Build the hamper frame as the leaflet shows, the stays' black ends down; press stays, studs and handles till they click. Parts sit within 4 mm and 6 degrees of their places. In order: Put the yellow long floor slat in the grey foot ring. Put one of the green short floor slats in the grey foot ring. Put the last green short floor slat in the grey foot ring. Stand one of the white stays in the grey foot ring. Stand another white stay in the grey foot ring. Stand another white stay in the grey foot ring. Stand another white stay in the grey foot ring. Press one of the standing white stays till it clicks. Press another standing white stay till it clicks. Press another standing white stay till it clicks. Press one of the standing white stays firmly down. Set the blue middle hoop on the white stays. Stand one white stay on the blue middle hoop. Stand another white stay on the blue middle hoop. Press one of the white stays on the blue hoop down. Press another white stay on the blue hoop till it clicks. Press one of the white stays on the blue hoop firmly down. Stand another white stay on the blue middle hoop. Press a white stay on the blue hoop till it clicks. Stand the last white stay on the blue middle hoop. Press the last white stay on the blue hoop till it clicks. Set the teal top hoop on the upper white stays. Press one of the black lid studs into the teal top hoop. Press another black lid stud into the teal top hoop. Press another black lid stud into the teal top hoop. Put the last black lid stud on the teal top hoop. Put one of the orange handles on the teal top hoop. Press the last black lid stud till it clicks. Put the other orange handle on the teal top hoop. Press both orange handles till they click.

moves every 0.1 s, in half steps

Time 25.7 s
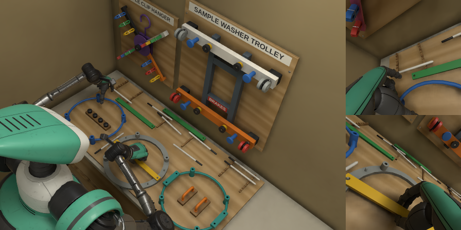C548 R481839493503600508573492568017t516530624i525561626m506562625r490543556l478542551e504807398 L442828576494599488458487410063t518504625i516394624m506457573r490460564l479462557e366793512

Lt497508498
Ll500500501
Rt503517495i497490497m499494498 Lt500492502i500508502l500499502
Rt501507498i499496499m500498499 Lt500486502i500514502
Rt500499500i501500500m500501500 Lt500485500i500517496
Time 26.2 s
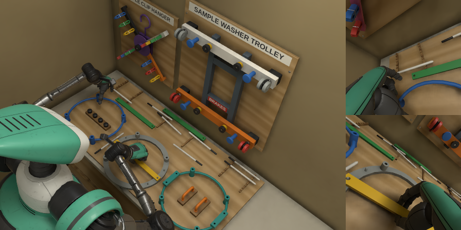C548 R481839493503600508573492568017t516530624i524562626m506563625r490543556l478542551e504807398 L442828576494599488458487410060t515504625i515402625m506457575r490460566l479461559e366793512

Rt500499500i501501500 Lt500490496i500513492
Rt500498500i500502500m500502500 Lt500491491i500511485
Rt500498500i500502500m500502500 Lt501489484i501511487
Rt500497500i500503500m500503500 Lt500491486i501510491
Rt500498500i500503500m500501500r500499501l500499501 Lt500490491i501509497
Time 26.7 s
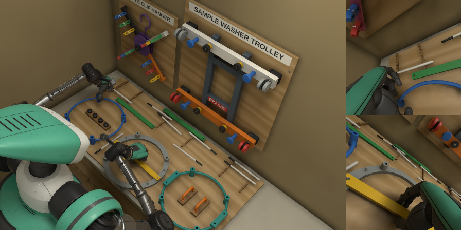C548 R481839493503600508573492568024t516526624i525565626m506566625r490543556l478542551e504807398 L442828576494599488458487410030t516485610i516425608m506457575r490460566l479461560e366793512

Rt499500500i499503499m500501500r500500503l500499504 Lt500492498i500503499
Rt500501500r500498506l500499503 Lt501489498i502511496m500500498r500500498l500500498
Rr500499503l501499505 Lt500498499i500502500m500499500r500500501l501500500
Rr500498504l501499504 Lt501500499r500500501
Rr500498504l501499504 Lt500501500m500500501l500500501
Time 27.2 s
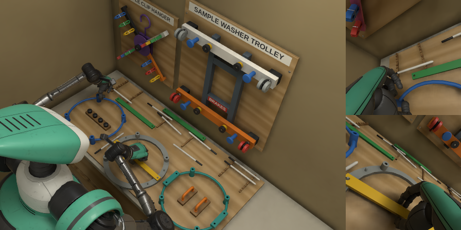C548 R481839493503600508573492568026t515526624i524568625m506567625r490541561l478540557e504807398 L442828576494599488458487410018t516477606i517432607m506456574r490460566l479461559e366793512

Lt501495498i501506498m500500499r500500499
Rr500500502 Lt501485495i503516493m500500497r500500497l500500498
Rr500501502l500500501 Lt500500501i500498500m500501500r499500500l501500500
R499498498 L500498500t500504502m500500501r500500501l500500501
R499488498 Li498490504l500500501
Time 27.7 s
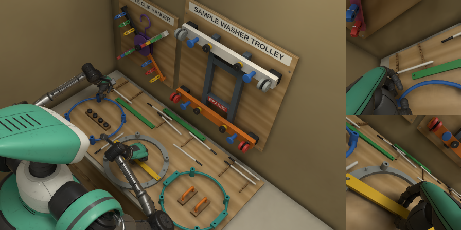C548 R481839493503600508573492568026t515526624i524568625m506567625r490540566l479539560e504807398 L442828576494599488458487410012t517472606i518434606m506457574r490460565l479461559e366793512

R500476497
R502468499 L499498498
R508466501e512486509
R530466509 L500498500
R557468521500498500500
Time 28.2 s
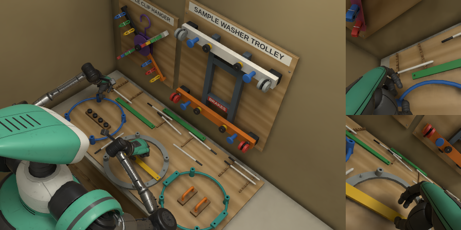C548 R484831493503600508573492568026t515526624i524568625m506567625r490540566l478539560e506804400 L442828576494599488458487410016t517475606i517431608m506456574r490460566l479461560e366793512

R573480529499492498500
R582494533499488496500
R589500532502488496500
R590500531502492499500e525474493 L502500499500502500500
R592496530502494499500 L519506492499504498500
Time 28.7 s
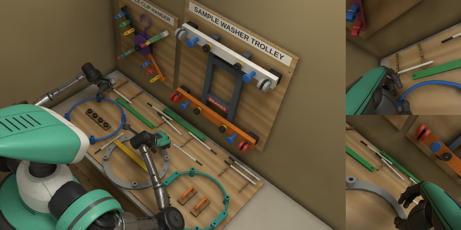C548 R506829502505600508567491574026t515526624i524568625m506567625r490540566l478539560e512798398 L442828576494599488458487410016t517475606i517431608m506456574r490460566l479461560e366793512

R592492530 L544514485498506497500
R595490530500498497500 L572514479499512496500
R593490531 L594508474502516496500
R592492530502498499500 L603506470506522495500
R591492528 L601510464511526494500
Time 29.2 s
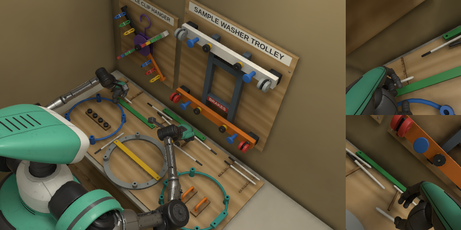C548 R532827510506599508565490576026t515526624i524568625m506567625r490540566l478539560e515791402 L463831570496599490446489417016t517475606i517431608m506456574r490460566l479461560e379796511

R584496526502498499500e504470525 L591522457514528492500
R571504523 L577532452514528492500
R542514515 L547540463511520494500
R517522505 L520542480505510496500
R501518502 L505526493503504498500
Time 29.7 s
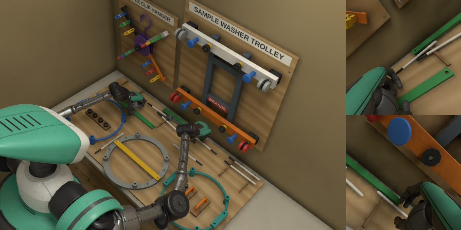C548 R547830515506599509564490576026t515527624i524568625m506567625r490540566l478539560e515787408 L480839561500600500430500429016t517475606i517431608m506456574r490460566l479461560e386800508

R498506501
hold
hold
Rt503501500i500503501m500501500
Rt524510499i501519501m500512503r500500502
Rt545531487i502549492m500541503r499506531l500499511
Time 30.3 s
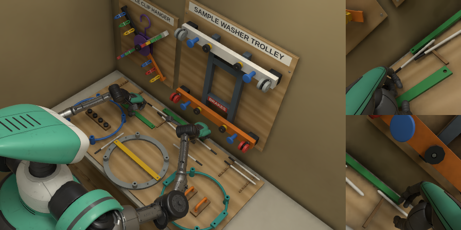C548 R547831515506599509564489576028t523529625i525574626m506570626r490540567l478539560e515787408 L480840561501600501429501429016t517475606i517431608m506456574r490460566l479461560e385801507

Rt547549471i502560480m499560495r494545554l493519539
Rt524558458i501550474m498566477r494590536l484558540
Rt498549461i500525483m498545475r495593501l478580512
Rt488529476i500510492r495559478l487563487
Rt494510490i500504496m499504497r499513492l496520490
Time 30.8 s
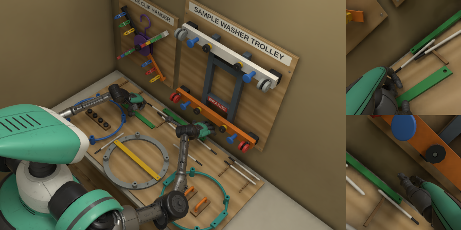C548 R547831515506599509564490576026t563599576i527640602m505641613r484637605l459614594e514787408 L480840561501600501429501429016t517475606i517431608m506456574r490460566l479461560e385801507

Rt494499504i501495504m499489506r500494504l501503498 L500500500
Rt493491513i502483514m500433510r502454519l502484509
Rt485484517i503482513m501401476r506412496l511443508
Rt477481513i502480511m501421444r506413456l517423477
Rt481486507i501488505m501466447r503450441l514443455
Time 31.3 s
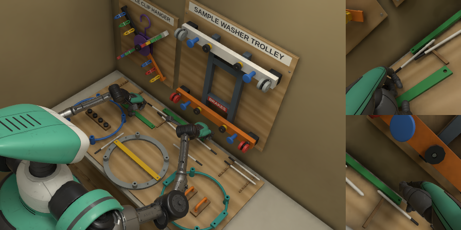C548 R547831515506599509564489576000t544586592i529616620m505544593r489549601l469557598e515787408 L480840561501600501429501429016t517475606i517431608m506456574r490460566l479461560e385801507

Rt488495502i500494502r501487461l509480457
Rt497498501i499495501m500500493r501499487l503499483 L500500500
Rt500498501i500502498m500501495r500500494l501501495
R505508503t500500499i501504497m500501496r500501496l500501497 L500506500
R514526512t500500499 L500516500
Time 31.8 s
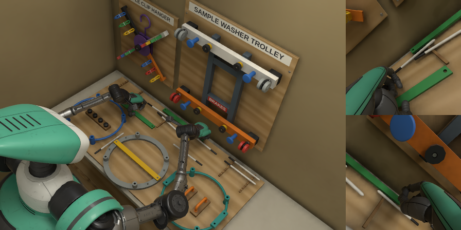C548 R548831515506599509564489576000t533579595i528605624m506540565r490537560l478538556e514787408 L480841561501600501429501429016t517475606i517431608m506456574r490460566l479461560e385801507

R517536515t500499499i501505497l500500499 L500526500
R509538511t500499500i500504497 L500528500
R504534505500500500500t499499500i500504497 L500522500
R500532500 L499510498
R498526497
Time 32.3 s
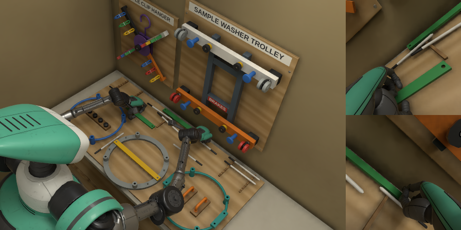C548 R550841518506599509564490576000t533578594i528606624m506540564r490538559l478538555e511788413 L480846561501600501429501429016t517475606i517431607m506456574r490460566l479461560e385802506

R491514492
R485504487 L499506498498500501500t500501500
R482500484
R483500485
R483500485i501504497
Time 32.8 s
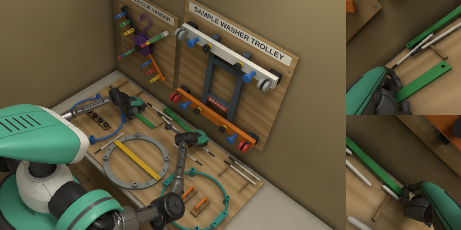C548 R546843514506599509564489576000t533578594i528606624m506540564r490538559l478538555e512792408 L480846561501600501429501429017t517475606i517431607m506456574r490460566l479461560e386802506

R483500485i501504497 Li500499502
R483500485i501504498 L499504498
R485500484 Lt499500501
R483500485
R485500487e509502483
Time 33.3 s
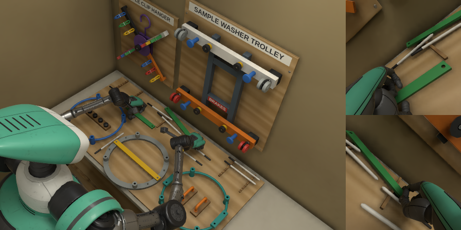C548 R542843510506599509564489576000t533578594i528606624m506540564r490538559l478538555e513794402 L480846561501600501429501429017t517475607i517431607m506456574r490460566l479461560e386802506

R483502485 L499506498
R489490489 Lt500500499
R496468498
R502448503 Li499499502
R502442503
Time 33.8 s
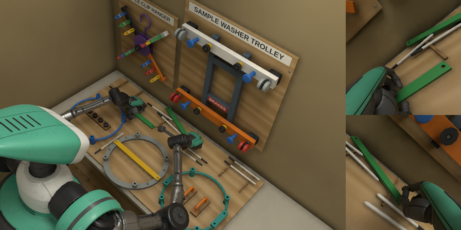C548 R540837508506599509564489576000t533578594i528606624m506540564r490538559l478538555e515793400 L480846561501600501429501429016t517475606i517431608m506456574r490460566l479461560e386802506

R501452502
R500476500
Li499498501
hold
hold
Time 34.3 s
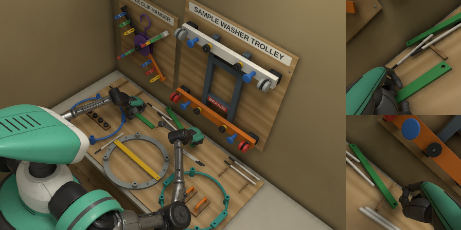C548 R540830508506599509564489576000t533578594i528606624m506540564r490538559l478538555e516791400 L480846561501600501429501429017t517475606i517431608m506456574r490460566l479461560e386802506

hold
Lt500500501
R500500503
hold
hold
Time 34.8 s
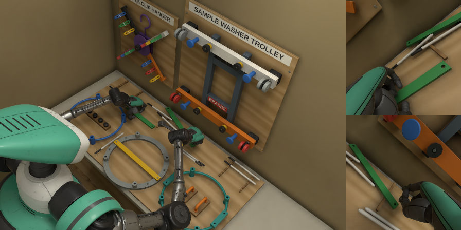C548 R540830508506599509564489576000t533578594i528606624m506540564r490538559l478538555e516791400 L480846561501600501429501429017t517475607i517431607m506456574r490460566l479461560e385802506

hold
Lt501495500i500504501
hold
Li501505500
Li501505500
Li501505500
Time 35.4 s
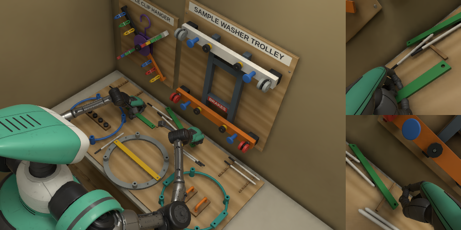C548 R540830508506599509564489576000t533578594i528606624m506540564r490538559l478538555e516791400 L480846561501600501429501429010t518471607i518436608m506456574r490460566l479461560e386802506

Lt500502500i499500500
Lt500500499i500502499m500500499r500500499l500500499
Lt500498499i500503499m500500497r500500497l500500497
Lt500498499l501500497
Lt500497499i500504499m500500497r500500497
Lm500500497r500500497l501499498
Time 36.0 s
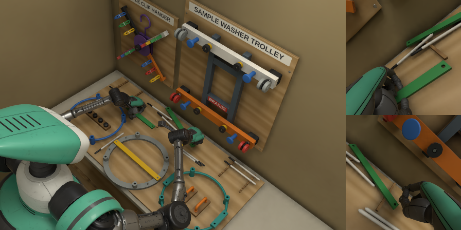C548 R540830508506599509564489576000t533578594i528606624m506540564r490538559l478538555e516791400 L480846561501600501429501429009t518470606i518437607m506456570r490460562l479461557e386802506

Lm500500497l500500498
Lm500500497r500500497l500500498
L499502498m500500497l500500498
L499496498
L499488498i501504499m500499498r499499499l500499498
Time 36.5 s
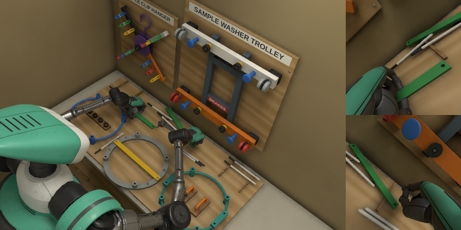C548 R540831508506599509564489576000t533578594i528606624m506540564r490538559l478538555e516791400 L480846561500600501429501429009t518470606i518436607m507456566r491460559l479460553e386802506

L500484500
L500482500
L500482500r500499499
L500486500
L500492500
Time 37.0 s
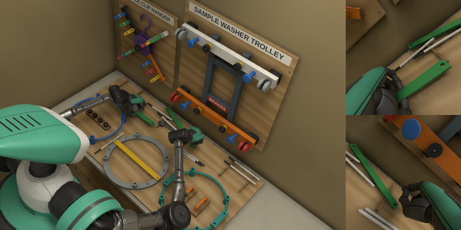C548 R540830508506599509564489576000t533578594i528606624m506540564r490538559l478538555e516791400 L480842561500600501429501429009t518470606i518437607m506455565r490459558l479459552e386802507

hold
hold
hold
R507492487498496501500 L500480500t500497499i500506498r500499500e496490508
R515486473497490502500 L502460493t501493497i501509496
R521482458495484504500 L516456462501500502500t501490496i502512495m500500499r500499499l500499500
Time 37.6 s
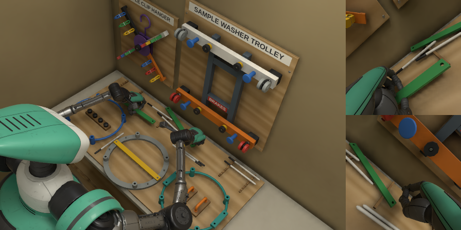C548 R541829506505600508561491578000t533578594i528606624m506540564r490538559l478538555e518790398 L480838560500600501429501429009t518470606i518437608m506455565r490458558l479459552e385800508

R524484443494478505500 L531460430504502502500l500499499
R528490432492474506500 L540468405507502505500t501488495m500500498
R527498428491472507500 L539478391508502507500r500499499
R529500427488472507500e520478444 L528486384508500507500i503512494
R530502428487472506500 L516490381505500503500
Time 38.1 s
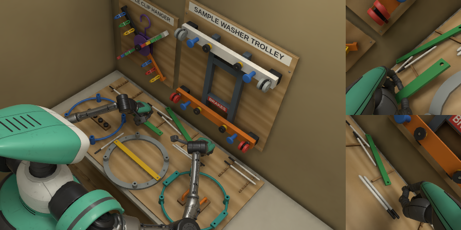C548 R548827488500600500541500591000t533578594i528606624m506540564r490538559l478538555e524787382 L489830535497600507429502430009t518470607i518437608m507455563r490457557l478458551e390803505

R535496432488472504500 L512498379503500500500
R538496435487472505500 L513506380
R539494446485476504500 L515514384499498498500
R538500460488480501500 L517520392
R524512479 L512530425
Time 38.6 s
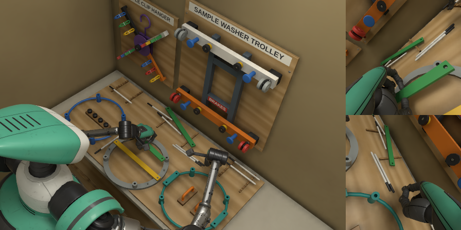C548 R558827472498599489519512598000t533578594i528606624m506540564r490538559l478538555e526782376 L493832503498600508430504429008t518470607i520438608m507455563r490457556l478458551e395811495

R508520494 L505536461e502512486
R500516500498500501500 L502526486e498504497
L500508497
hold
hold
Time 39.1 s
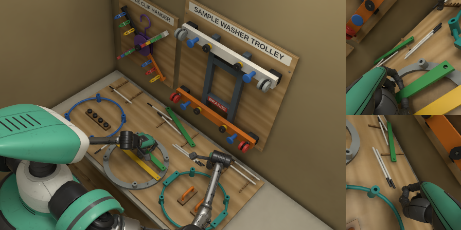C548 R559830471498599487517513598000t533578594i528606624m506540564r490538559l478538555e526783376 L494837498498600508429504429008t518470607i520437608m507455563r490457556l478458551e395812493

hold
hold
R498518501 L498506501500494500500
R498538501 L498510504502488499500
R498546501 L498508501502490499500
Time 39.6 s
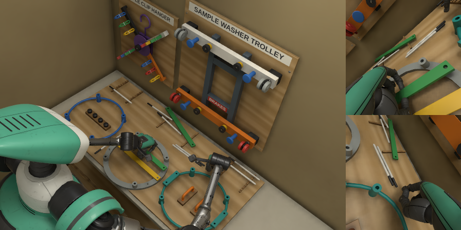C548 R559835471498599487517513598000t533578594i528606624m506540564r490538559l478538555e525784376 L493838498498600508433505426008t518470607i520437608m507455563r490457556l478458551e395813493

R498540501
R500524500 L500506500
L500510500
L499514498
R500498500 L500512500
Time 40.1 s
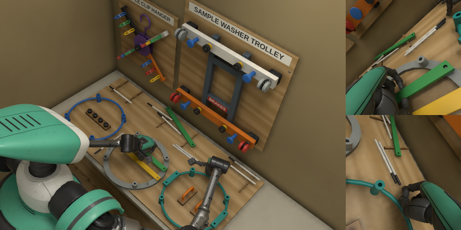C548 R559839471498599487517513598000t533578594i528606624m506540564r490538559l478538555e525786377 L493841498498600508434505425008t518470607i520437608m507455563r490457556l478458551e395813492

L500508500t502489495i500512493
L500502500
hold
hold
R492500506 L500504500503500500500
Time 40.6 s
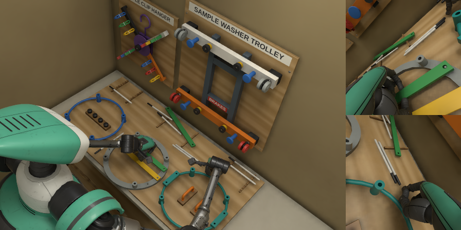C548 R559839471498599487518513598000t533578594i528606624m506540564r490538559l478538555e525786377 L494841498498600508434505425009t518470607i518437608m507455563r490457556l478458551e395813492

R486500511 L500508500
R482500516 L499510498503500500500
R482500516
R484500518 L500510500
R485500517
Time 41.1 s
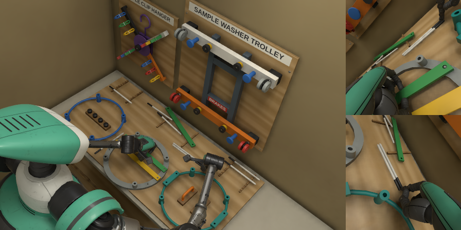C548 R554839475498599487517513598000t533578594i528606624m506540564r490538559l478538555e524787379 L494841498498600509433505426009t517470607i518437608m507455563r490457556l478458551e395813492

R484500515i500504497
R484500515i500504497
R490500510i500504497
Ri501504497
Ri501504497
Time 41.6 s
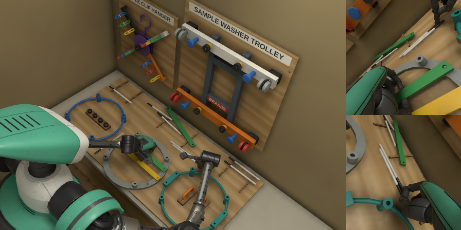C548 R552839478498599487517513598000t533578594i528606624m506540564r490538559l478538555e524788381 L494841498498600509433505426009t517470607i518437608m507455563r490457556l478458551e395813492

Ri501504497
Ri501504497
Ri500504497
Ri500504498
R493500508
